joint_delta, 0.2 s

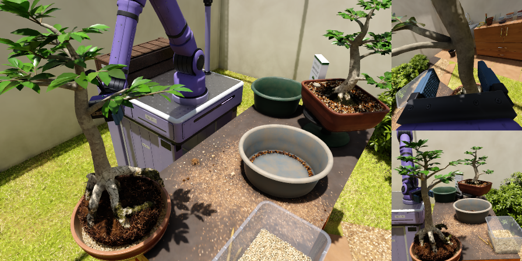R joints 79 27 0 124 144 63 23, 452 -687 399, 68 -74 -3, -73 -67 -12, 81. Camera 1068 -980 788, -54 62 -57, 76 65 -1

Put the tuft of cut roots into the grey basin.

R516490489544418531500481
